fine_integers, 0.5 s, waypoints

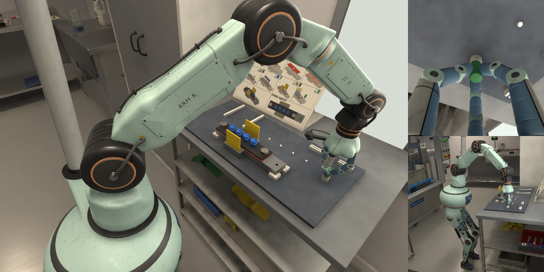R 528 -242 58, 0 0 -100, 100 0 0, 11, tips 0 -14 146, 11 7 146, -13 7 146. Base. Camera -92 -391 597, 48 62 -62, 78 -62 -2
52797,-24229,5802,-22206,-22194,-53,1142,0,-1353,14568,1143,702,14593,-1256,658,14606,0,0,0

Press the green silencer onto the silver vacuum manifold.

52727,-24002,7741,-22206,-22194,-53,0,0,550,13468,-1311,-713,12825,1279,-787,12778,-3,0,0
